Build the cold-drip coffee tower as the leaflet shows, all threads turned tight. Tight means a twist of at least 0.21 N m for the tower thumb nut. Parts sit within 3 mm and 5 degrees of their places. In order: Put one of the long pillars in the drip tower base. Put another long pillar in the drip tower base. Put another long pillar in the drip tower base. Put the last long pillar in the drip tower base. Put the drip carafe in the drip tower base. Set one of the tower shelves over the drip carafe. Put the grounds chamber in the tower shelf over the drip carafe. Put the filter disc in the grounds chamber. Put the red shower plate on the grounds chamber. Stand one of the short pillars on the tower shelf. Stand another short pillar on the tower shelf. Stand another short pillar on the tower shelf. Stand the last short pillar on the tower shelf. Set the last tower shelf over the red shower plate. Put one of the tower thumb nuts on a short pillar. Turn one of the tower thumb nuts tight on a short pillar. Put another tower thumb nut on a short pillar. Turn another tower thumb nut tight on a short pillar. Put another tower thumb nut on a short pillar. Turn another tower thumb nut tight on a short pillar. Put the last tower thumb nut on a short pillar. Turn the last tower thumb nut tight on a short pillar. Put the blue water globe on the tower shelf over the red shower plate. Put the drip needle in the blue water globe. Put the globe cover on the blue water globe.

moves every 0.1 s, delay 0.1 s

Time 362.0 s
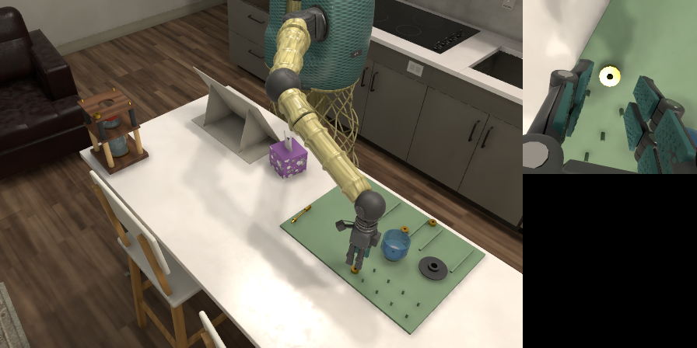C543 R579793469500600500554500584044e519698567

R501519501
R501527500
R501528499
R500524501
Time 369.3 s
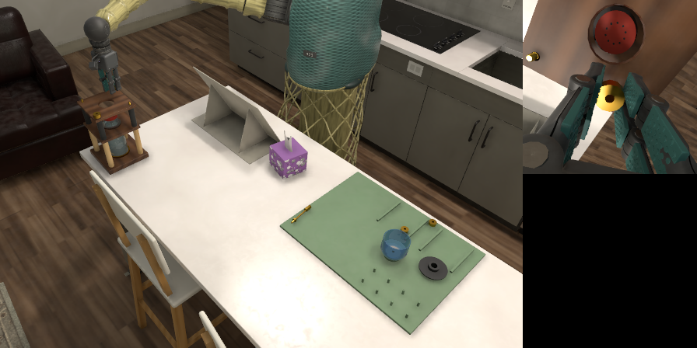C543 R358737630501600500418500557022e394679745

hold
hold
R508500495
R516501488
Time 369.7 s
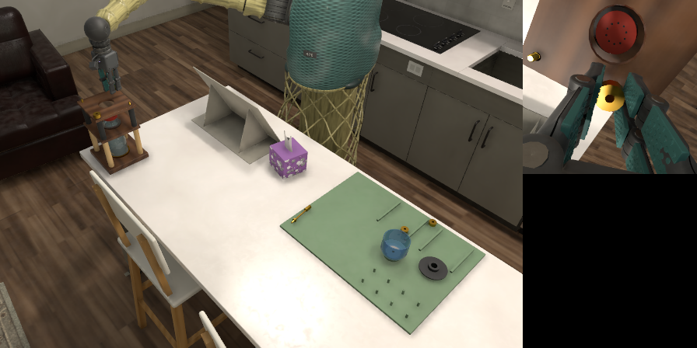C543 R359737629501600500418500557022e394679745

R525501482
R531502478
R531502478
R526502481
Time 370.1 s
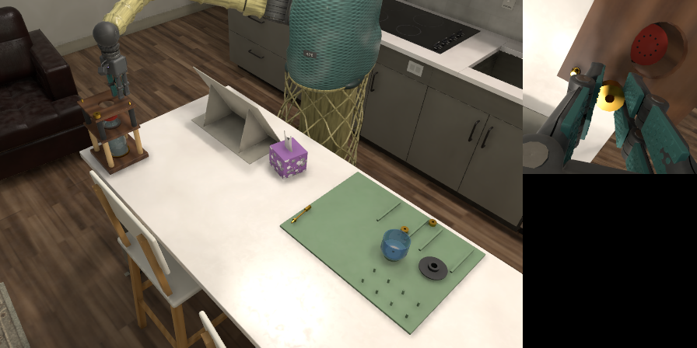C543 R370738621500600501418500557022e395678740

R517504488500500500500
R509505494
R504503497
R502500499
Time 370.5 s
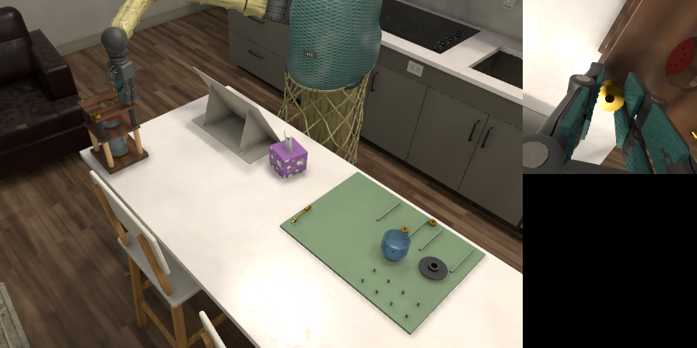C543 R376740616500600501418500557022e396677735

hold
hold
R501500500
R501502500
R501503500
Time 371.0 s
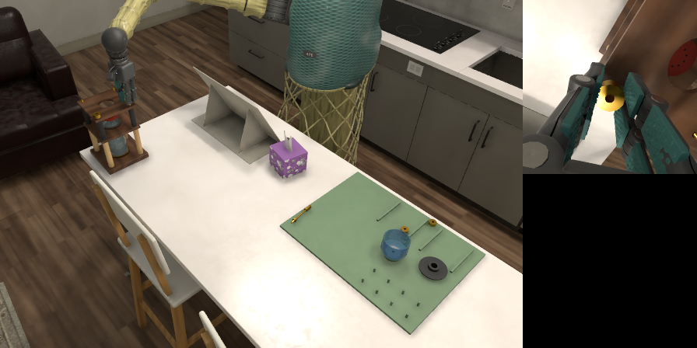C543 R376740616500600501418500557022e396677735

R501503500
R501504500
R501504500
R501503500
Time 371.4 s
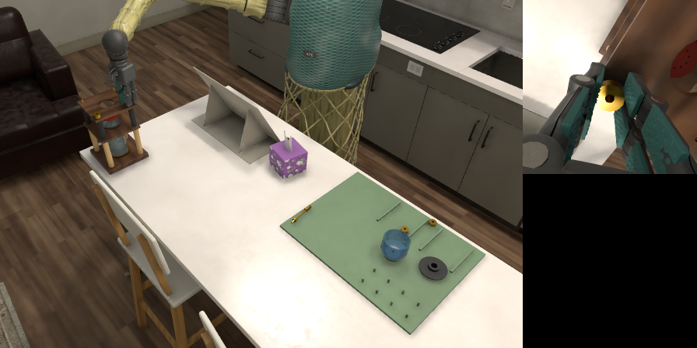C543 R376742616500600501418500557022e395678735

hold
R501499500
hold
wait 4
R501499500500521501500
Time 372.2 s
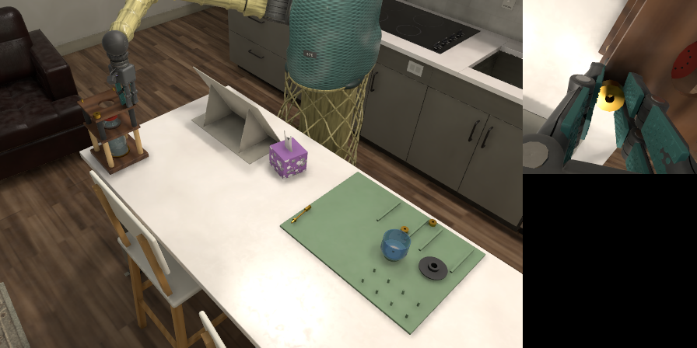C543 R376743616500600501418500557022e395678735

R500499500500542501500
R500499500501549501500
R500499500501551501500
R501499500501552501500
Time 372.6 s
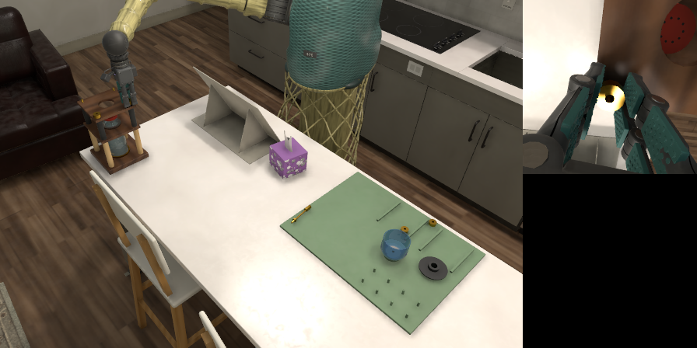C543 R376743616500600501456500590022e396676735

R500499500501552501500
R500499500501551500500
R500499500501551500500
R500499500501552500500e501496497
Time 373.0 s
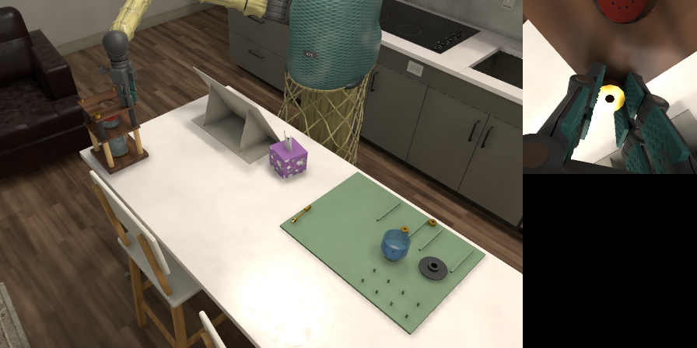C543 R376743616500600500533500595022e396674735

R500499500501551500500
R500499500501538500500
R500499500501524500500
R500499500501518500500
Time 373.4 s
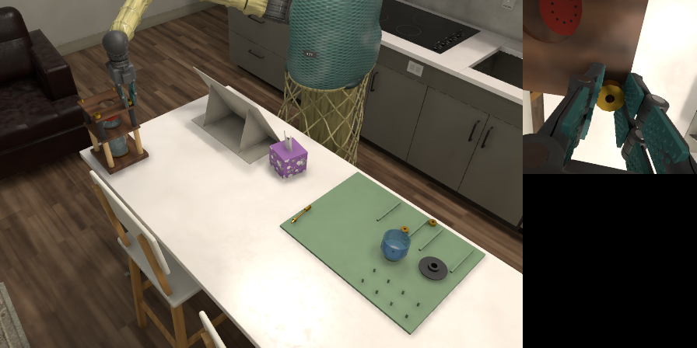C543 R376743616500600500586500551022e397672734

R500499500501517500500
R500499500501517500500
R500499500501518500500
R500499500501529500500
